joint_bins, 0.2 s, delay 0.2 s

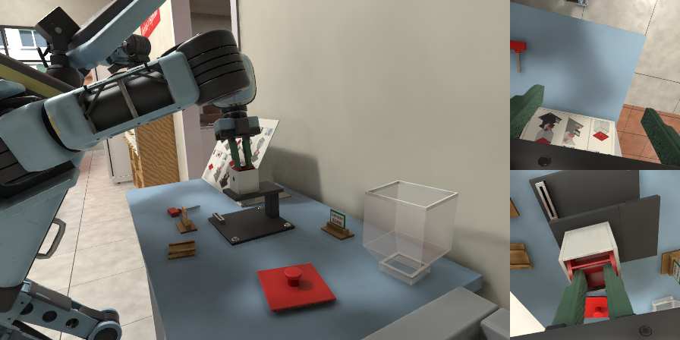R joints 142 25 -101 96 -78 100 -22, 510 -145 170, 0 -27 -96, 100 0 0, 21. L joints 22 127 44 124 -42 92 -128, 333 275 315, 0 0 -100, 0 100 0, 110. Torso joints 348. Base. Camera 207 -829 338, 43 87 -24, 89 -45 -4

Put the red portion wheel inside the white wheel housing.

127 128 128 128 127 127 128 56 128 128 128 128 128 128 128 255 128 128 128 128
